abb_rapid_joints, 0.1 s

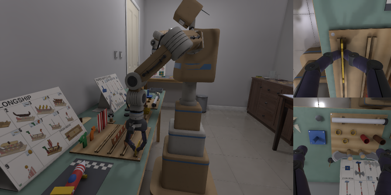R joints 144 52 -131 127 -75 26 67, 307 -350 314, 0 0 -100, 0 100 0, 126, tips 0 -74 146, 0 74 147. L joints 80 76 -123 86 -47 0 -79, 260 560 28, 0 0 -100, 100 1 0, 0, tips 0 7 145, 0 -6 145. Torso joints 537. Base. Camera 113 1166 423, 17 -95 -25, -98 -18 2
T_ROB_R: MoveAbsJ [143.7,52.0,-131.1,127.1,-74.8,25.8,67.2], vmax, fine, tool0;
T_ROB_R: g_MoveTo 126.1;
T_ROB_R: Set_thumb [0.0,-74.4,146.1];
T_ROB_R: Set_index [0.0,73.7,146.7];
T_ROB_L: MoveAbsJ [80.2,76.3,-122.9,86.1,-46.7,0.0,-78.7], vmax, fine, tool0;
T_ROB_L: g_MoveTo 0.0;
T_ROB_L: Set_thumb [0.0,7.4,144.6];
T_ROB_L: Set_index [0.0,-6.0,145.3];
Set_torso [537.1];
Set_base [0.0,0.0,0.0];

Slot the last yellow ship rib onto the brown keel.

T_ROB_R: Set_index [0.0,73.6,146.8];
T_ROB_L: MoveAbsJ [82.4,77.7,-122.1,88.1,-49.6,-0.7,-78.9], vmax, fine, tool0;
T_ROB_L: Set_thumb [0.0,-10.6,134.6];
T_ROB_L: Set_index [0.0,20.9,129.1];
Set_base [0.0,-0.2,0.0];
